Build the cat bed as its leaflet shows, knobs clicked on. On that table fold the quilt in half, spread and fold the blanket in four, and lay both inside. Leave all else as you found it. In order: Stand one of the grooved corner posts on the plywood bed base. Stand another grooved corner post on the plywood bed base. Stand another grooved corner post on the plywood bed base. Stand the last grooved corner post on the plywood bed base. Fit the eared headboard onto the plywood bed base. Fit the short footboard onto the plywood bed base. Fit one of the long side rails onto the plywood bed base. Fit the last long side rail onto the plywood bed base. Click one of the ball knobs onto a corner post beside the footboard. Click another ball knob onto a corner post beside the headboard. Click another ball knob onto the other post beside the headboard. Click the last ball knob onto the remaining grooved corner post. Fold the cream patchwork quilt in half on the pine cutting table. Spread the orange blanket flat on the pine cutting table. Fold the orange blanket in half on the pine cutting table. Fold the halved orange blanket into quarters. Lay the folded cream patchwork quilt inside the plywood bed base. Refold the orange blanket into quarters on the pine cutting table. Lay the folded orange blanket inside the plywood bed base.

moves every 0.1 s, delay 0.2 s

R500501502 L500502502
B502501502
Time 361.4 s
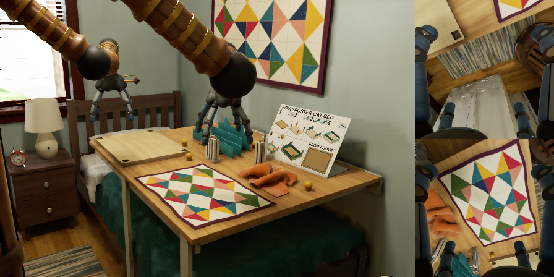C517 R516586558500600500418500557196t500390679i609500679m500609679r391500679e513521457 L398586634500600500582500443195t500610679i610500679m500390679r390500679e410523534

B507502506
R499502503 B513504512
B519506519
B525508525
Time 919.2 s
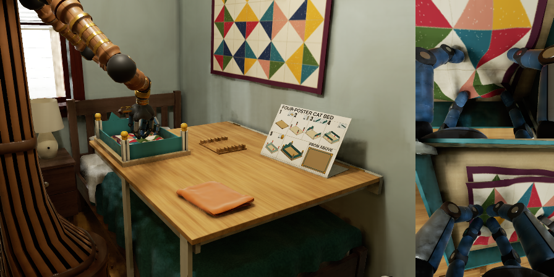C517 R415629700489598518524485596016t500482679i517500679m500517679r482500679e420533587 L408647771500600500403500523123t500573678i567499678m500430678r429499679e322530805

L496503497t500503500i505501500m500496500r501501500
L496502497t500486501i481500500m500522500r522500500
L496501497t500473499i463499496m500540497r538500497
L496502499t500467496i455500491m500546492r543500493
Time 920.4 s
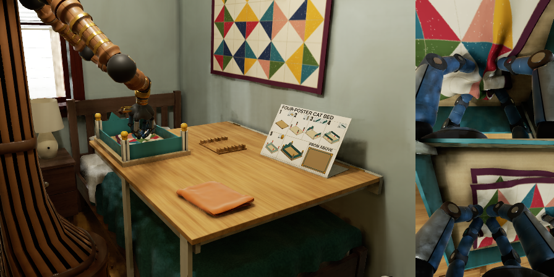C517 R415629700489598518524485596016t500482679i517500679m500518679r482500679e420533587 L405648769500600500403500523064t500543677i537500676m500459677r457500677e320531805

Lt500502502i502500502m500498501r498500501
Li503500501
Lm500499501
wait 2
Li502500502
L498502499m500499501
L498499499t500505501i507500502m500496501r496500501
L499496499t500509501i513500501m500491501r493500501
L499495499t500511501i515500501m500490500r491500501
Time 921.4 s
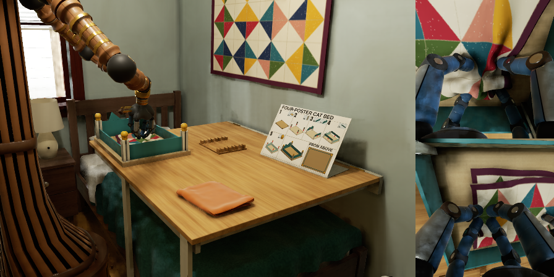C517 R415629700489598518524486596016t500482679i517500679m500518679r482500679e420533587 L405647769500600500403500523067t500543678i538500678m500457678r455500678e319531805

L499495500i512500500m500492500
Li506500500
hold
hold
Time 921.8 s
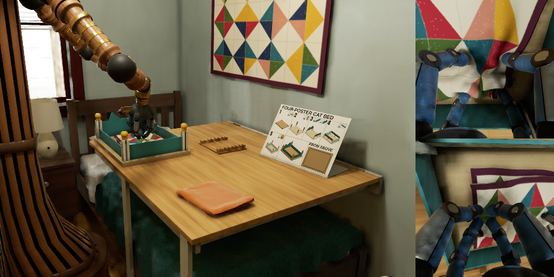C517 R415629700489598518524486596016t500482679i517500679m500518679r482500679e420533587 L405645768500600500403500523088t500554679i554500679m500446679r446500679e319530806

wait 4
R499497501t500496500i504500500m500504500r496500500 L498495499e502494504
R499494502t500491500i510500500m500509500r491500500 L498488498e501491507
R500489503t500486500i515500500m500514500r486500500 L498481498e500490508
R501485504t500484500i518500500m500517500r483500500 L498475496500499500500e498489509
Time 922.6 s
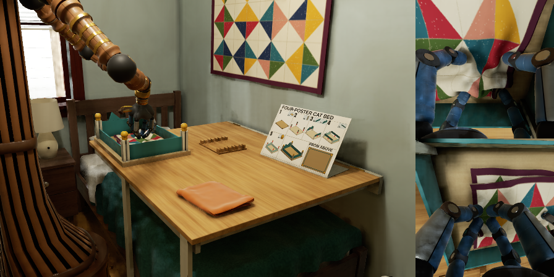C517 R415628700489598518524486596020t500480679i519500679m500519679r481500679e420533587 L405643768500600500403500523090t500555679i555500679m500445679r445500679e319528808

R502480504499500500500t500483500i518500500m500519500r481500500 L495469495e498487511
R502478505497500500500t500483500i519500500m500519500r481500500 L492466493499500502500e497486512
R503477506495500500500t500483500i519500500m500519500r481500500 L489466492498500503500e497486512
R503478506493500500500t500488500i513500500 L487467492497500504500e497486511
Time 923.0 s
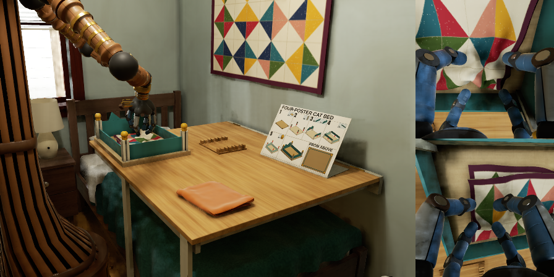C517 R416620701489598516524487596059t500460679i539500679m500539678r461500678e423530589 L403631766500600500403500522090t500555679i555500679m500445679r445500679e317524813

R504478506493500500500 L486467491497500504500e498486510
R504477506493499500500 L485467491498500504500e498486510
R504477505493499500500 L485468490498500504500e499487509
R504477505493499500500 L485468491497500504500e499487508
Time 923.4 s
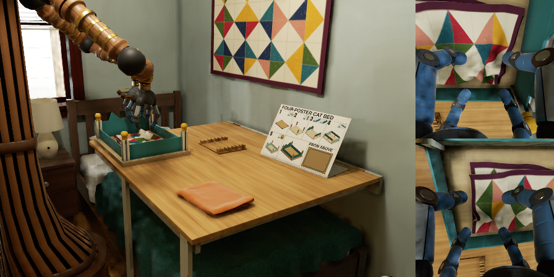C517 R418610704488599507524496597089t500445679i554500679m500554679r446500679e430525597 L398615762496600497403496522090t500555679i555500679m500445679r445500679e315518817

R504479505493500500500 L486471491497500504500e500488507
R503483504494500500500 L488475493498500503500
R502488503496500500500 L491481494499501503500
R501491502497500500500 L494487495
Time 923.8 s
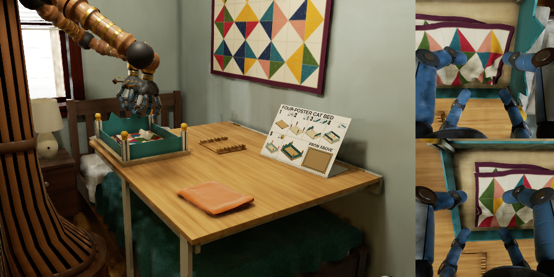C517 R420600706488599497523506597090t500445679i555500679m500555679r445500679e436520605 L392602759491599494403492523090t500555679i555500679m500445679r445500679e313513821

R500496500 L497494497499500501500
hold
hold
hold
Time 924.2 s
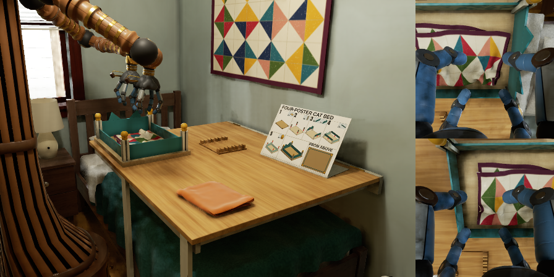C517 R421597706488599493523510597090t500445679i555500679m500555679r445500679e438519608 L390597758489599493403491523090t500555679i555500679m500445679r445500679e313512821

R500502501501500499500t500506500i495500500m500495500r505500500 L500502500500498500500t500494500i494500500m500506500r506500500
R501504502t500512500i489500500m500490500r511500500 L501504502501495499500t500488500i489500500m500512500r512500500
R502506503502500499500t500513500i488500500m500489500r511500500 L503506504502491499500t500487500i488500500m500512500r513500500
R503508504503500498500t500513500i488500500m500489500r511500500 L504507504502489498500t500487500i488500500m500513500r513500500
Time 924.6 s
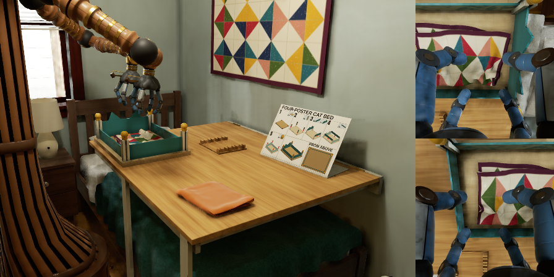C517 R421597707489599494523509597084t500449679i552500679m500552679r448500679e437519608 L390597758489599492403491521084t500552679i552500679m500448679r448500679e312513821

R504510505503500497500t500513500i488500500m500489500r511500500 L505509505502487497500t500487500i488500500m500513500r513500500
R504511505504500497500t500513500i488500500m500489500r511500500 L506510507502485497500t500487500i488500500m500513500r513500500
R504511506504500498500t500513500i488500500m500488500r512500500 L507510507502484497500t500487500i487500500m500513500r513500500e496507497
R505511506504501498500t500513500i487500500m500488500r512500500 L507510506502484497500t500487499i487500499m500513499r514500499
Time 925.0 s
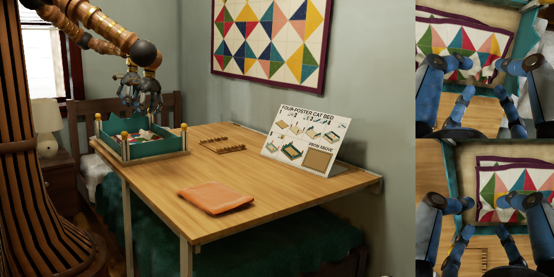C517 R423601709492600497523505597053t500466679i537500679m500539679r461500679e436521607 L393600760493600494400493502050t500534679i537500679m500464679r464500680e310517820

R505511506504501497500t500512500i487500500m500488500r512500500 L506510506503484497500t500488499i487500499m500514499r514500499
R505511506504500497500t500506500i488500500m500488500r512500500 L506510507503484497500t500494499i488500499m500506499r507500499
R505511506504500497500t500503500i493500500m500492500r506500500 L506511507503484497500t500496500i495500500m500506500r506500500
R504511506504500497500t500501499i495500499m500494499r506500499e499501500 L507511507503484497500t500501500m500501500r501500500
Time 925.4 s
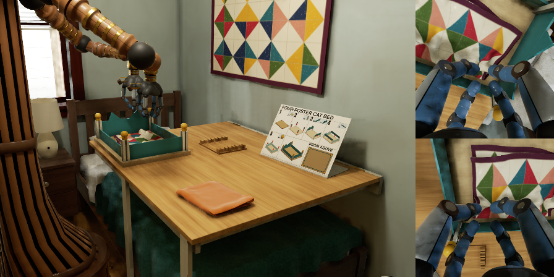C517 R426605712495600502524499597027t500480680i525500680m500527679r473500679e435523607 L396604763498600495402497480023t500520679i524500679m500477679r478500679e308520818

R504511506504500497500t500503498i496500498m500497498r503500498 L507510506502484497500t500497498i496500497m500506497r506500497
R505511506504501497500t500501500i499500500m500497500r504500500 L506510506502484496500t500499500i498500500m500502500r501500500
R505511506504501497500 L506511506503485496500t500498499i497500498m500504498r504500498e499508494
R505510506504500497500 L507510506503485497500t500495498i492500496m500508496r509500496e502507494
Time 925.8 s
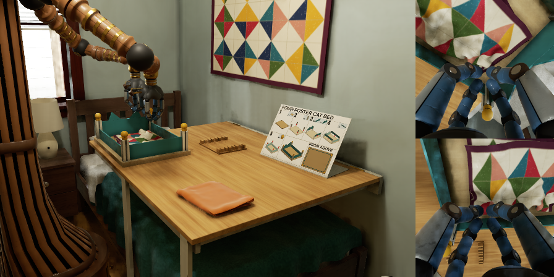C517 R429610715499600508524493597014t500484678i517500679m500518678r482500679e434524606 L400609766502600499410502456015t500517678i518500678m500483678r483500679e306526815

R505511506504500497500 L507510506502484497500t500491495i487500493m500514492r514500492e502509492
R505511506505500497500 L507510507503484497500t500493496i490500495m500510494r510500494
R504511506505500497500 L506510507503484497500t500498499i497500499m500504498r504500498
R505511505504501497500 L506510505503484497500t500502501i503500502m500498501r499500501
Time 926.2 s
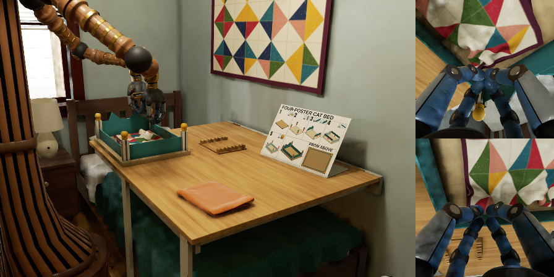C517 R432615719503599514524486596013t500484679i517500679m500516679r484500679e431527606 L404614770507600504426508434003t500512676i511500675m500489675r490500676e305532810

R505511505504501497500 L506510506503484497500r499500501
R504511506504500497500 L507510506503485497500t500503502i504500503m500496503r495500503
R504511506504500497500 L506511506503485497500e504508491
R504511506504500497500 L505511505503484497500e504508491
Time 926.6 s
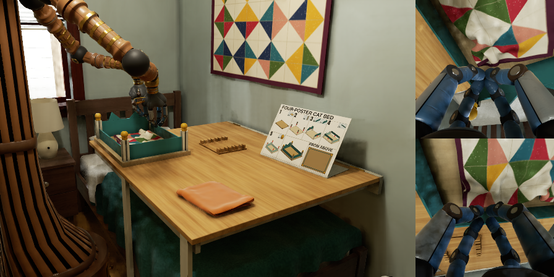C517 R435620721508598520524479595013t500484679i517500679m500516679r484500679e429530605 L407618773509599510445513418008t500514677i514500677m500487677r488500677e305537805

R504511505504500498500 L505510505502484496500e504509490
R503512505504501498500 L505511505502485497500r499500500
R505519508503501498500 L506516507502488498500
R508526511502500498500 L506523508502492498500
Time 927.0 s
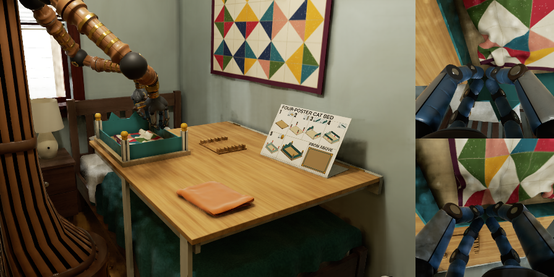C517 R437624724511596525523473594013t500484679i517500679m500516679r484500679e427533605 L410622775510598515464518408012t500516679i516500679m500484679r484500679e306540802

R508530511e497507517 L505526509
R506531510501500499500e497507517 L503527506
R504525508e496506515 L502522505
R502518505e497504511 L500515503
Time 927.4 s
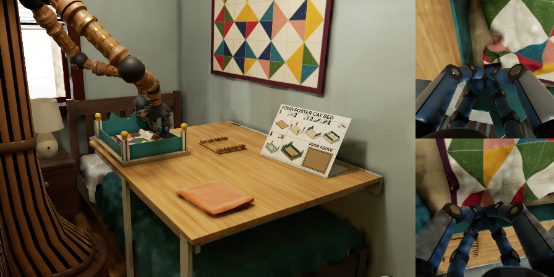C517 R441636729513595527523470593013t500484679i517500679m500516679r484500679e424538612 L413633779510598518477520405013t500516679i516500679m500484679r484500679e309545796

R501509502 L499507501
hold
hold
hold
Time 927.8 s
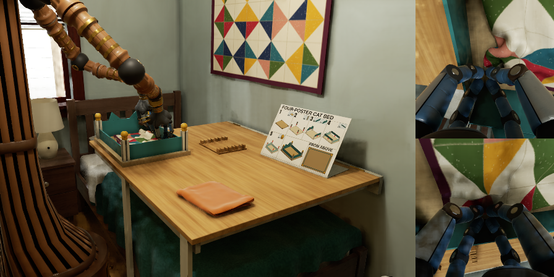C517 R442643731513595528523470593013t500484679i517500679m500516679r484500679e423539614 L414638781510598519477520405013t500516679i516500679m500484679r484500679e309545795

hold
R499502500 L499505500
R499504500 L499509500
R499504500 L499510500
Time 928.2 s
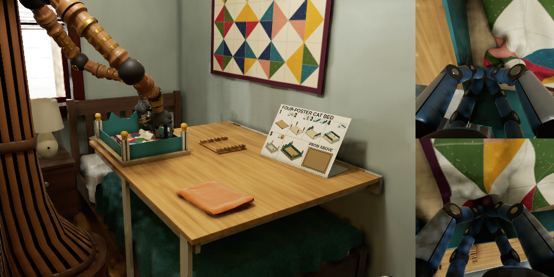C517 R442643731513595528523470593013t500484679i517500679m500516679r484500679e423539615 L414639781510598519477520405013t500516679i516500679m500484679r484500679e309545795

R500504500 L499509501
R500504500 L499509502e505498500
R499504500 L499510501e505498500
R499505500 L499510501
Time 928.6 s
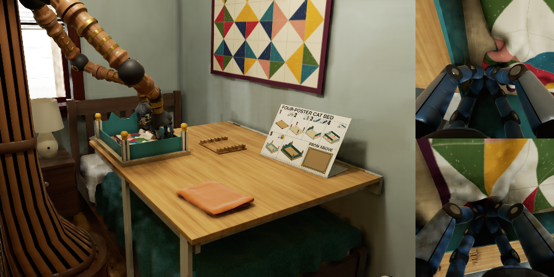C517 R442645731513595528523470593013t500484679i517500679m500516679r484500679e422540615 L414643781510598518477520405013t500516679i516500679m500484679r484500679e310546794

R499505499 L500509501
L500505501
Rt500499500
Rt500498500i499499499
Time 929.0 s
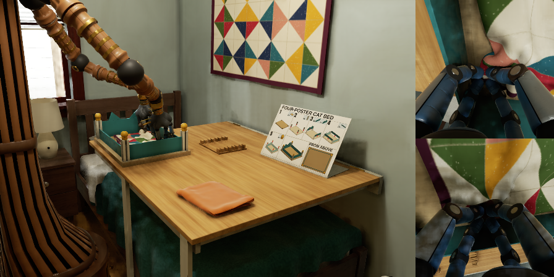C517 R442646731513595528523470593012t500485679i517500679m500516679r484500679e422540616 L414646782510598518477520405012t500516679i516500679m500484679r484500679e310546793

hold
Rt500497501 L499502500
R499502500 Lt500501501
R499503500 L499503500
Lr498500501
Rt500497502
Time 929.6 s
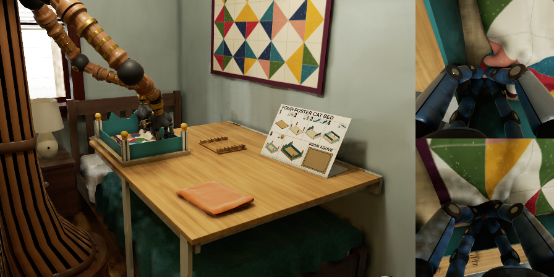C517 R442646731513595528523470593012t500485678i516500679m500516679r484500679e422540616 L414647782510598518476520405012t500515679i516500679m500484679r485500678e310546793

Rt500496502i501500500 Lt500502501
hold
Ri501500501 L499503500t500503501
Rt500496503 Lr497500501
L499504500
Rt500495503
Lr497499502
Lt500504502
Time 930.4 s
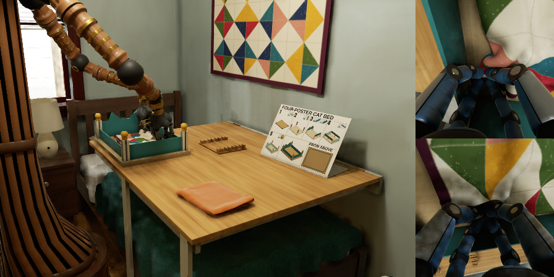C517 R442646731513595528523470593012t500485679i516500679m500516679r484500679e422540616 L414647782510598518476520405012t500515678i516500679m500484679r485500678e310547792

Lr496500502
Lr496500502
R501503497i500500499
R502503495t500494503 Lt500505503
R503502493t500494503 Lr496500503
R503502493t500493503 Lr495500503
R503503493i500500501 L499504500
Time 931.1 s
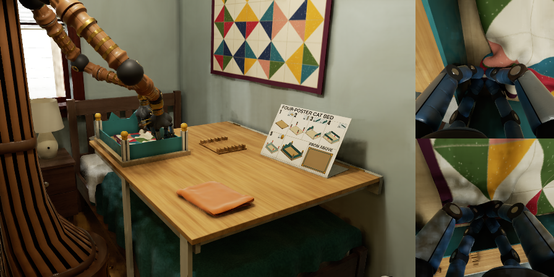C517 R443646730513595528523470593012t500485679i516500678m500516679r484500679e422540615 L414647782510598518476520405012t500516678i516500679m500484679r485500678e310547793

R503503493
R503502494t500492503
R503502494
R503502493 Lt500505503
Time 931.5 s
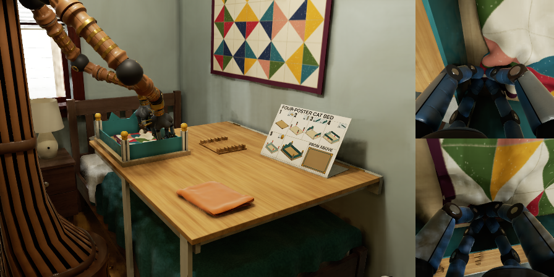C517 R444646727513595528523469592012t500485678i516500679m500516679r484500679e422539612 L414647782510598518476520405012t500516679i516500679m500484679r485500679e311546793

R503502493 Lr494500503
R503503493 Lt500506503
R503503493t500493504
R504502493 Lr494499502
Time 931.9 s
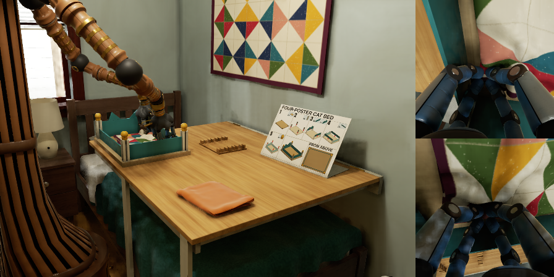C517 R445646725513595528523469592013t500484678i516500679m500516679r484500679e422539610 L414647782510598518476520405012t500515679i516500679m500484679r484500679e311546793

R504502494 Lt500506502
hold
R501503497
Lr494500503
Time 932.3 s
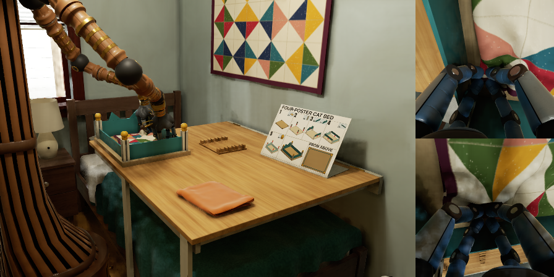C517 R446646723513595528523469592013t500484679i516500679m500516679r484500679e422539609 L414647782510598518476520405012t500516678i516500679m500484679r484500678e311546792

Rt500492504 Lt500506503
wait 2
R501497498 Lr494499503
R499490498t500491504
R495483497e507492494
R489479497t500498501e507491491
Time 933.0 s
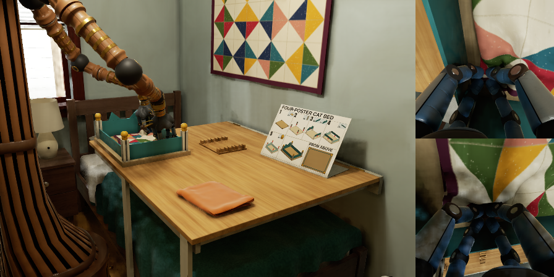C517 R446645722513595528523470593016t500481681i516500679m500516679r484500679e422538607 L414647782510598518476520405013t500516678i516500679m500484679r484500679e311547793

R478481497501500504500t500505498
R468487496502499507500t500507497 Lr494499503
R463493496503498508500t500506497 Lt500506504
R462496496503499507500
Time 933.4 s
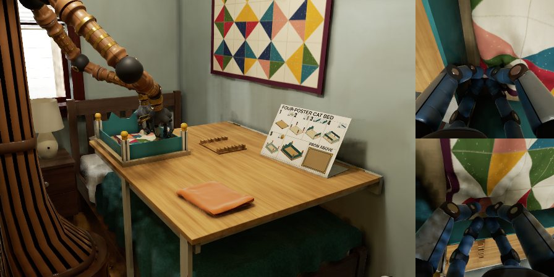C517 R439637721510595529524469592018t500479681i516500679m500516679r484500679e422536601 L414647782510598518476520405013t500516678i516500679m500484679r484500679e310547793

R462498495503499507500
R462498496503498508500e495501489
R461497496503498508500e496500491
R462497497502499508500 Lr494500503
